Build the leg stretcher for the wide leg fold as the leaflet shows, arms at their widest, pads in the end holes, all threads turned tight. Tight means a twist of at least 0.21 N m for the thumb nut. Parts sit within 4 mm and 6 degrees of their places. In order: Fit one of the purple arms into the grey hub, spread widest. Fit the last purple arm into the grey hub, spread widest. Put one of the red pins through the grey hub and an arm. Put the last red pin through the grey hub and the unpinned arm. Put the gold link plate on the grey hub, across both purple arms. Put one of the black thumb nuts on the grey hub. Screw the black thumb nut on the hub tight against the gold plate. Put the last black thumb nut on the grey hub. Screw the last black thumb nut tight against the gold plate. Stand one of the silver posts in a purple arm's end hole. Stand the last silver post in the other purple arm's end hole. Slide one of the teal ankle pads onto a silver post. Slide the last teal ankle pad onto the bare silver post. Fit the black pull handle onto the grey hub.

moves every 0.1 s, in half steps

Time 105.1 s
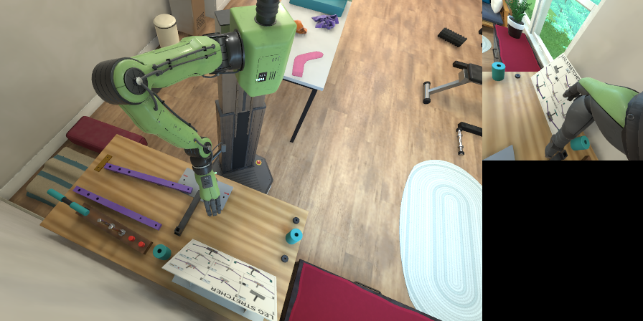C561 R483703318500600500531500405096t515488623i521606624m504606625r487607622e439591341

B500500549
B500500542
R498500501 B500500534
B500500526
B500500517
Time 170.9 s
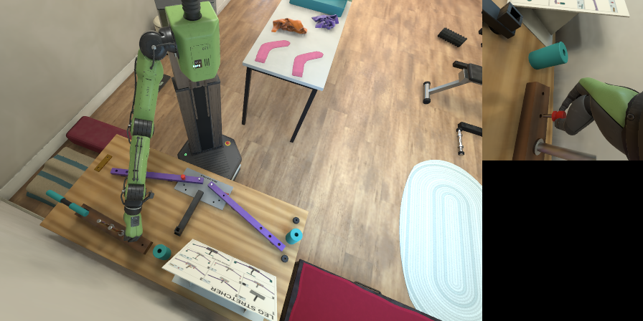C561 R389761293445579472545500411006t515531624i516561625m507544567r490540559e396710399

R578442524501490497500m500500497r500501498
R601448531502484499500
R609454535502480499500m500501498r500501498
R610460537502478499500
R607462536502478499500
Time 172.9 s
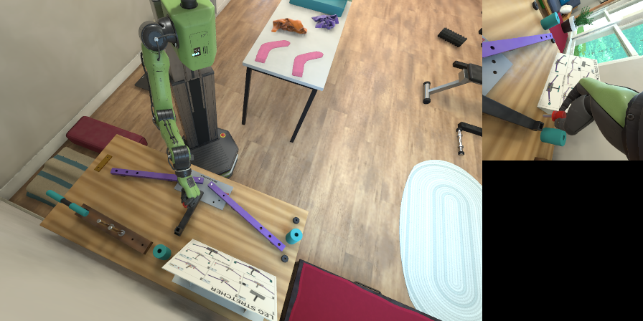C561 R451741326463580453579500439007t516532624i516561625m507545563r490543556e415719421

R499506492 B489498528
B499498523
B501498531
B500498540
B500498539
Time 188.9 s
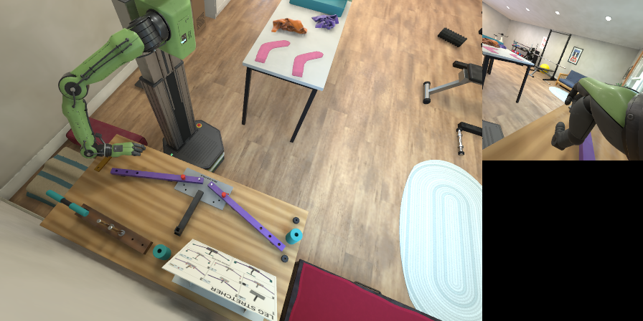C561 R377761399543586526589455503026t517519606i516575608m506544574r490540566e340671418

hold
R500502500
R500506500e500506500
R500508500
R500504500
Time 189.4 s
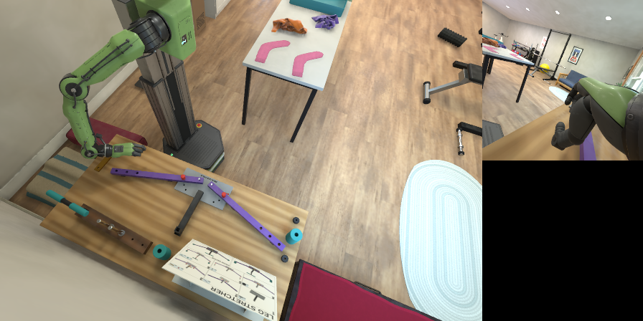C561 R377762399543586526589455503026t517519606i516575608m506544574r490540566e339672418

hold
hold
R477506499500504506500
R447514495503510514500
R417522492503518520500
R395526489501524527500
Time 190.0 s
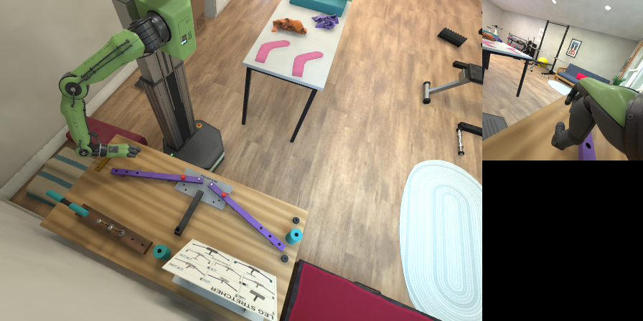C561 R370764398539589524592461498026t517519606i516575608m506544574r490540566e338672420

R382528489498526530500
R380528488494528534500
R380532488490530533500
R382534489488530534500
R398536492487528530500
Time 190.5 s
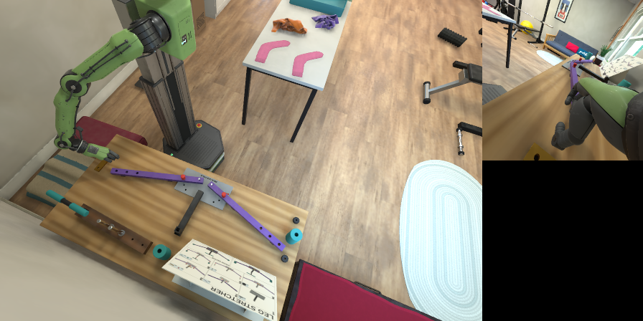C561 R336773394515598511595489472026t517519606i516575608m506544574r490540566e335676428

R415536493486526528500
R437530496488520521500
R458522495491514516500
R478514497
hold
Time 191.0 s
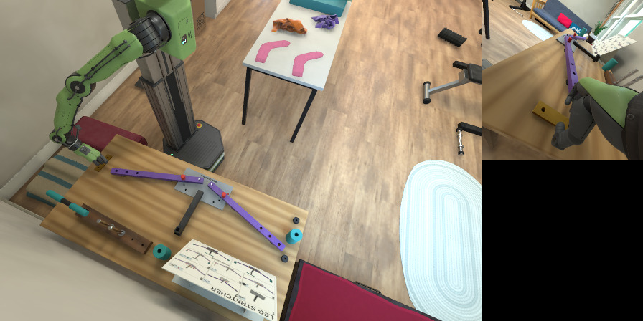C561 R321779393499600501591501458026t517519606i516575608m506544574r490540566e335681433

hold
R500500500500500500500
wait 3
R502500499
R504500499500498500500
hold
hold
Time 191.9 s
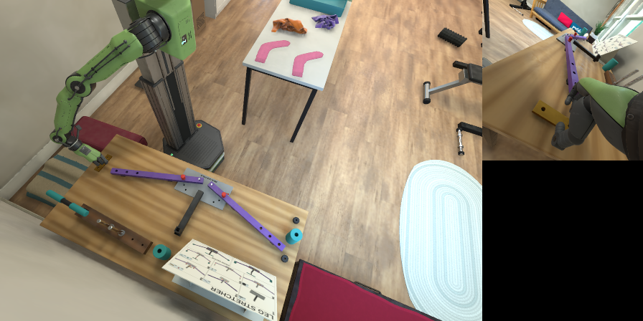C561 R321780392499600500591501458026t517519606i516575608m506544574r490540566e335681433

hold
R500504500e500506500
R500516500e500518500
R500532500e500532500
R500540500e500540500
R500534500e500536500
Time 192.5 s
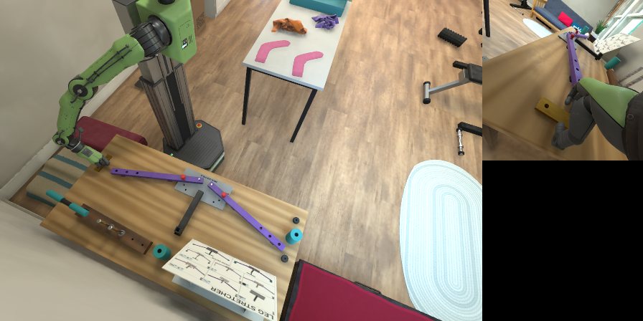C561 R321785392499600500591501458026t517519606i516575608m506544574r490540566e335687433

R500518500e500520500
hold
hold
hold
hold
Rt500504500i500495500
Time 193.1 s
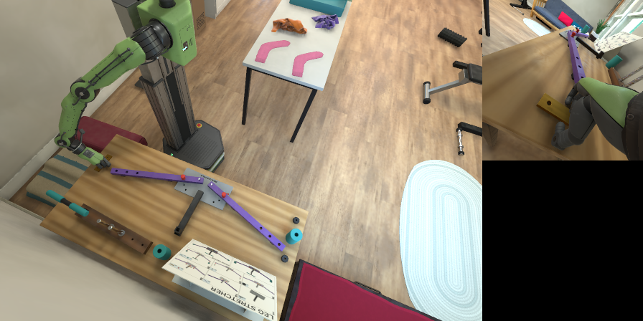C561 R321788392499600500591501458026t517519606i516575607m506544574r490540566e335689432

hold
hold
Ri500496500
Rt500501500i500496500
Ri500496500
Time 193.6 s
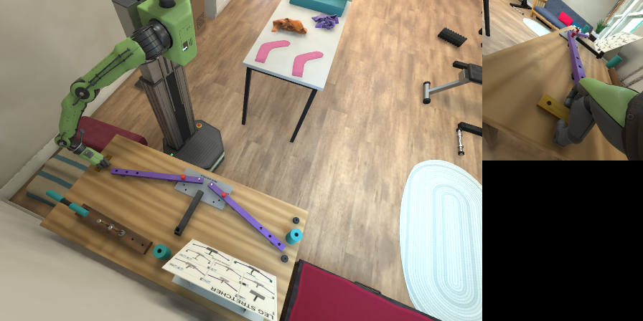C561 R321788392499600500591501458018t516523606i517568607m506544574r490540566e335689432

Rt501503500i501496500
Rt501504500i501496500
Rt500501500i500500501
Rt500502499i500498499m500500499r500500499
Rt500504498i500496498m500500497r500500497
Rt500505498i500494497
Ri501494498m500500497r500500497
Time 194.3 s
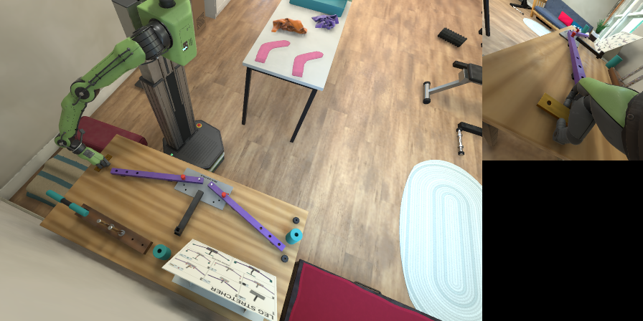C561 R321788392499600500591501458015t517526606i517567607m506544571r490540564e335689432

Rt500505499i501493498m500500497r500500497
Rm500500497
Rt500505498m500500497r500500497
hold
R500498500m500500497r500501497
R500486500e500486500
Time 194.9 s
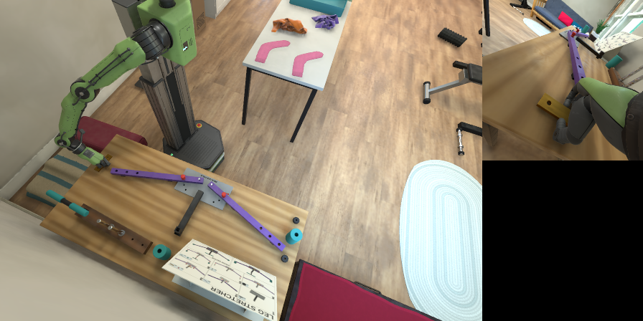C561 R321787392499600500591501458014t517526607i517567608m506544567r490540559e335689432

R500470500m500500497r500501498e500470500
R501460502e500460500
R503464503m500501498r500501498e500466500
R503480501
hold
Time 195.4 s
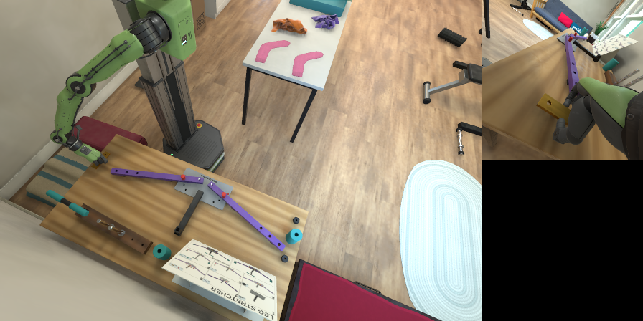C561 R321780393499600500591501458015t517526607i517567608m506545563r490542556e335681433

hold
hold
hold
R516490499501488497500
R537480496500476494500
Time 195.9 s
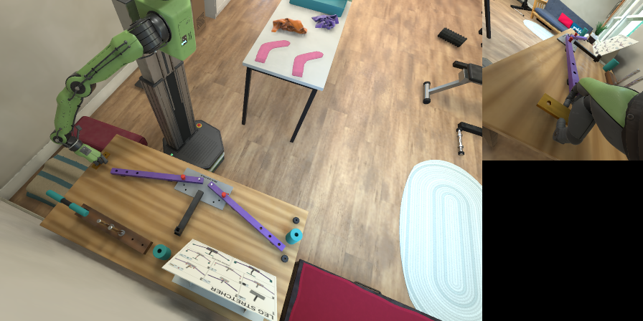C561 R322780392500600501592501461015t517526607i517567608m506545563r490542556e335681432

R563470491500462487500
R585464488500454481500
R606464483501458478500
R618472481505468477500
R625482481506476481500
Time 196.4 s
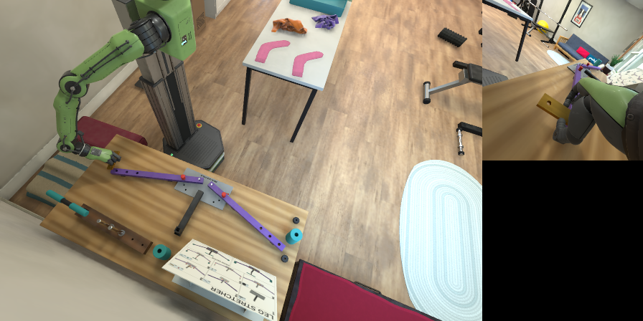C561 R345772389515599504599486494015t517526607i517567608m506545563r490542556e337673422

R626490485506480487500
R627496489504484494500
R628500492502486499500
R631502494497486503500
R629500494494488508500
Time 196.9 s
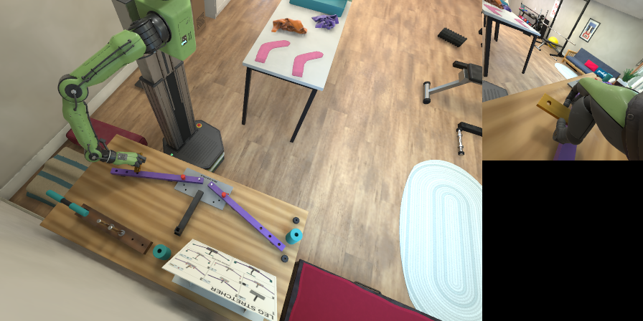C561 R375771387518598510598481507015t517526607i517567608m506545563r490542556e344666411

R625500496492494515500
R616500499490500520500
R602500501490514520500
R587498500493530517500
R571498499496546512500
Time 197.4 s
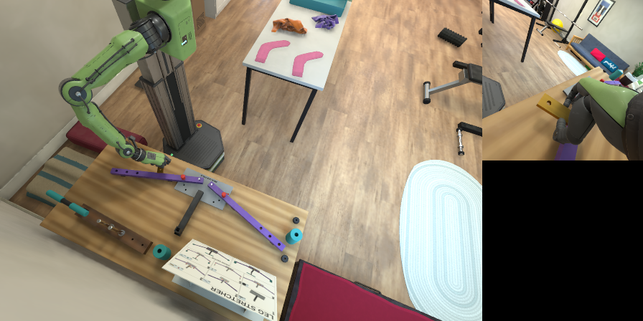C561 R406771386502600503600498503015t517526607i517567608m506545563r490542556e352660401

R556498498498556507500
R544498498499560503500
R535496497500560500500
R529494499500560500500
R523492499497560499500
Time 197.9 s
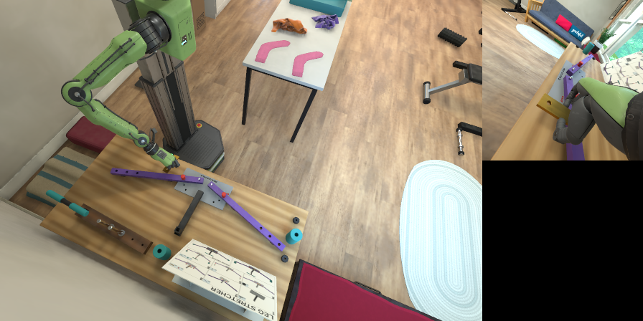C561 R418770386500600502588501452015t517526607i517567608m506545563r490542556e349667405

R518490498497560499500
R514488497497560497500
R512486498497560497500t499505498i502492496r500501500
R511484496497560497500
R511482496495560497500
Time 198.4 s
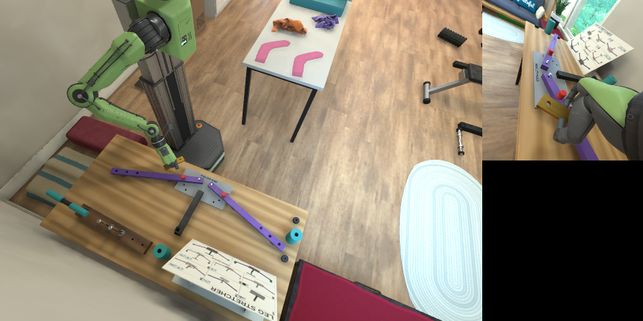C561 R421767385502600500555499416015t517526607i518567608m506545563r490543556e345679415

R511480494496560499500
R512476492497560499500
R513472489498560501500
R514466487498558501500
R514460485499556503500
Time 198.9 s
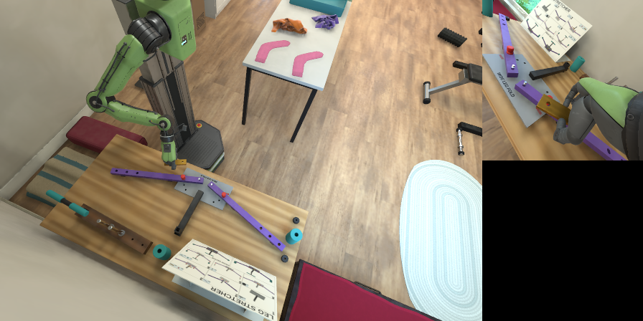C561 R425760383503600496498496400015t516526607i518567608m506545563r490543556e352699425

R513458481499550504500
R512458479500542506500
R506462481500530506500
R504470486500520506500
R499482492
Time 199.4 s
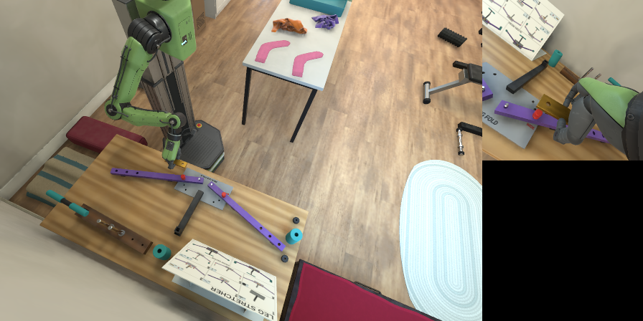C561 R428751379497600495466495406015t516526607i518567608m506545563r490543556e366709424

hold
hold
R500500500500500500500
B500500501
B500500509
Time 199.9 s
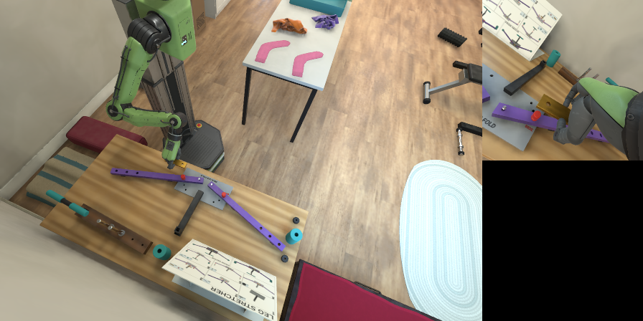C561 R428750378496600495465494407015t516526607i518567608m506545563r490543556e366709423

B500500525
B500500543
R504498501 B500500558
B500500566
B500500570
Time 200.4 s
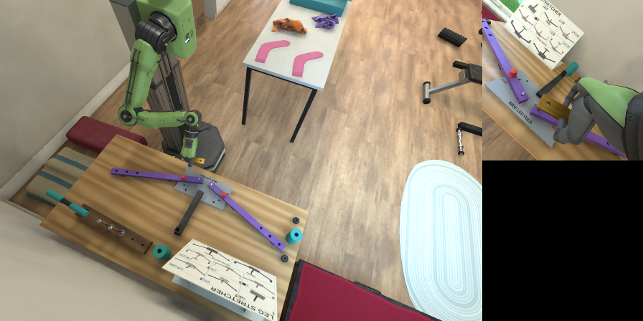C561 R452750383497600495482494402015t516526607i518567608m506545563r490543556e381709417

B500500567
B500500559
B500500546
B500500529
R498500501 B502500510
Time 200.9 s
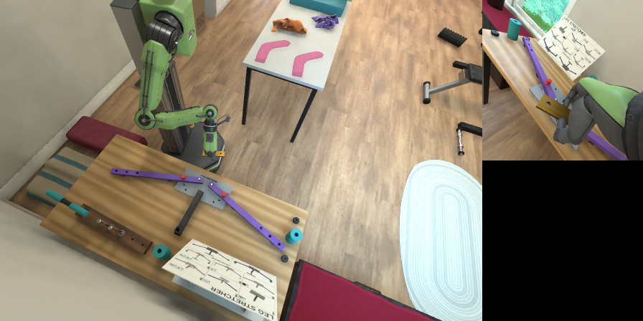C561 R473750391498600494499494400015t516526607i518567608m506545563r490543556e400709412

R496500499 B508500490
B520499470
B532499453
Rt501505498i500493497 B541498442
R506502498 B545498437
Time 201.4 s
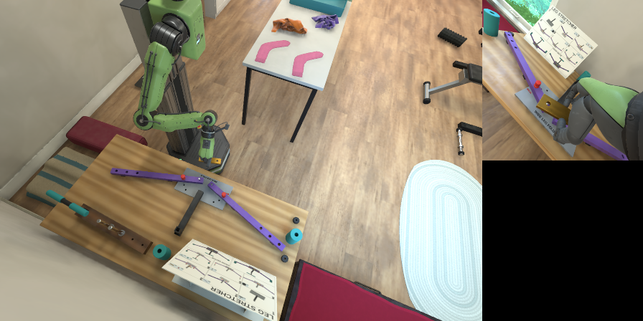C561 R468750380497600494485494401015t517526607i517567608m506545563r490543556e399709411

B545497436
R496500499 B540498443
R496500501 B531499457
B518499476
hold
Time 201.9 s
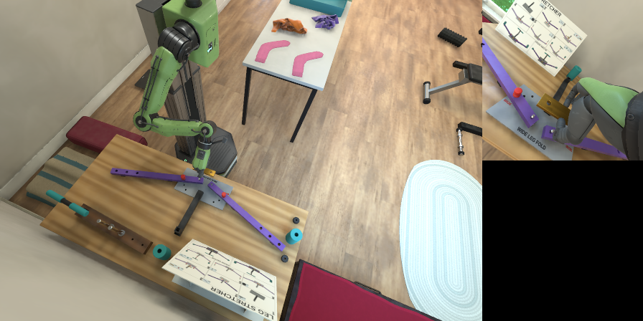C561 R463750368496600495469494405015t517526607i517567608m506545563r490543556e399709410

R499496503
R499496503
hold
hold
B500500500
